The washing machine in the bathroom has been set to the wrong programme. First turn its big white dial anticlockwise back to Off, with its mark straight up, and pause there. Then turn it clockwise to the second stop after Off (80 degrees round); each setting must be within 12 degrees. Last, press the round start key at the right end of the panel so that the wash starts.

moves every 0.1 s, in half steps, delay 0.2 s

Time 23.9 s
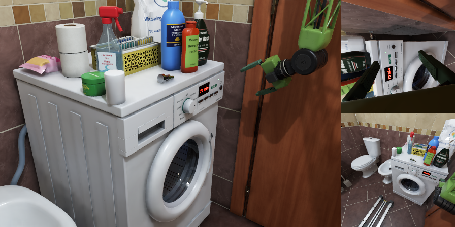C524 R579593528445553564559580485104e618445468

hold
hold
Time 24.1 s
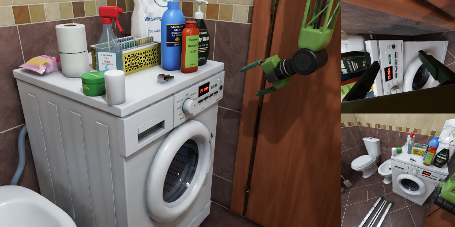C524 R579593528445553564559580485104e618445468

hold
hold
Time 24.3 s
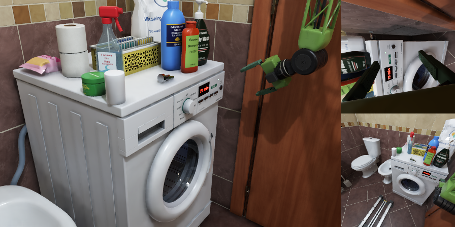C524 R579593528445553564559580485104e618445468

hold
hold
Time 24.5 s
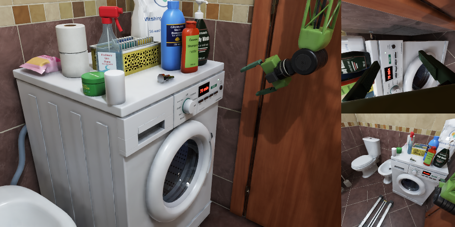C524 R579593528445553564559580485104e618445468

hold
hold
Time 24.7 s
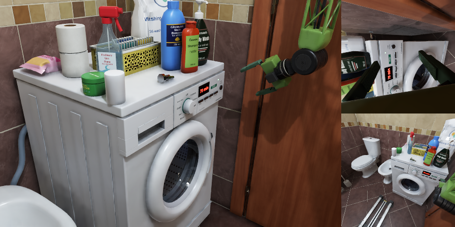C524 R579593528445553564559580485104e618445468

hold
hold
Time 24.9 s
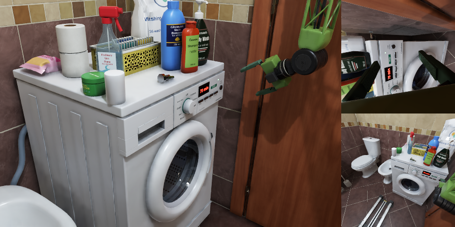C524 R579593528445553564559580485104e618445468

hold
hold
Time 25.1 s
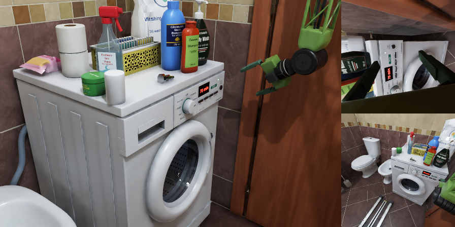C524 R579593528445553564559580485104e618445468

hold
hold
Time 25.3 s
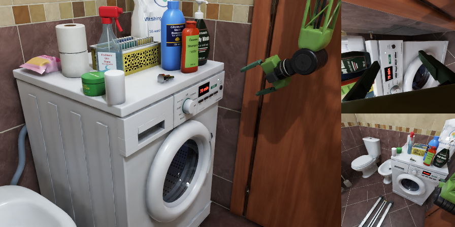C524 R579593528445553564559580485104e618445468

hold
hold
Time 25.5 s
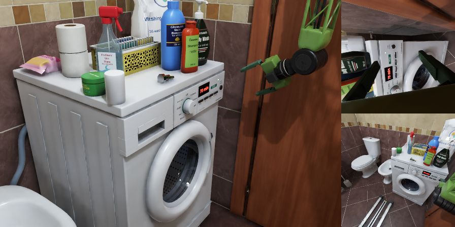C524 R579593528445553564559580485104e618445468

hold
hold
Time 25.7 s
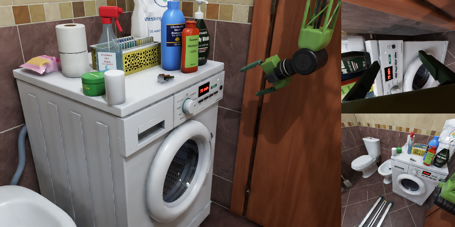C524 R579593528445553564559580485104e618445468

hold
hold
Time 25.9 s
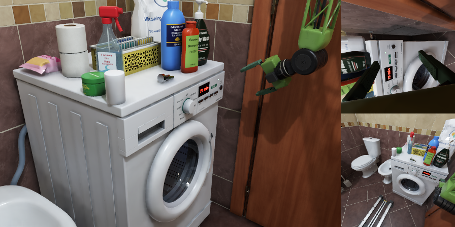C524 R579593528445553564559580485104e618445468

hold
hold
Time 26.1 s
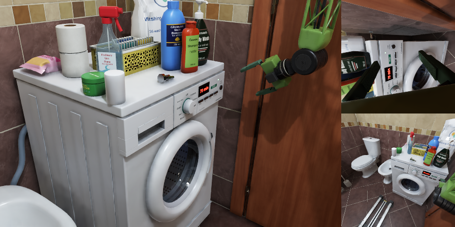C524 R579593528445553564559580485104e618445468

hold
hold
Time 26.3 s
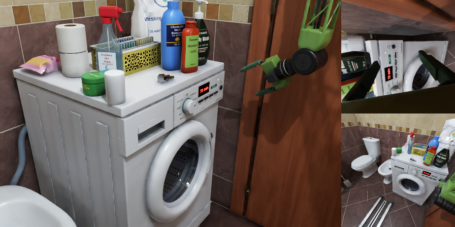C524 R579593528445553564559580485104e618445468

hold
hold
